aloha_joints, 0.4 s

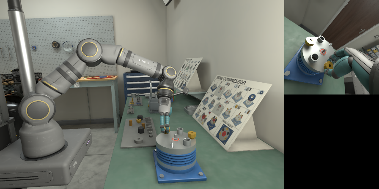R joints -30 41 -23 77 -16 84 125, 504 18 117, 1 1 -100, -37 -93 -1, 20, tips 13 23 104, 21 55 105, 6 55 105. Torso joints 486. Base. Camera 407 -560 368, 2 98 -20, 100 -3 -4
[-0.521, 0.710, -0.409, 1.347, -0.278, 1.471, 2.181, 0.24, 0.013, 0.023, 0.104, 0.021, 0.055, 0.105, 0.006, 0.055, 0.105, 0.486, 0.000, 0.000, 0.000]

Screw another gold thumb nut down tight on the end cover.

[-0.456, 0.844, -0.428, 1.135, -0.136, 1.681, 2.352, 0.09, 0.013, 0.022, 0.104, 0.021, 0.055, 0.105, 0.006, 0.055, 0.105, 0.486, 0.000, 0.000, 0.000]
